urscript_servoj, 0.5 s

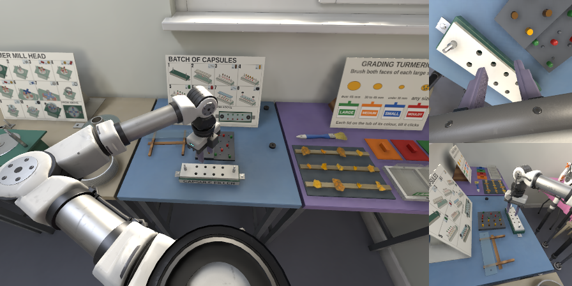R joints -71 92 87 126 86 91 70, 626 53 90, 0 0 -100, 82 -57 0, 39. Torso joints 606. Base. Camera 248 4 594, 65 3 -76, 5 -100 0
servoj([-1.2391, 1.6097, 1.5137, 2.1960, 1.5045, 1.5891, 1.2139])
rq_move(164)
set_torso([0.606])
set_base([0.000, 0.000, 0.0000])

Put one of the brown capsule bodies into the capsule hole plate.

servoj([-1.1740, 1.5872, 1.5434, 1.9954, 1.5459, 1.5879, 2.0857])
rq_move(221)
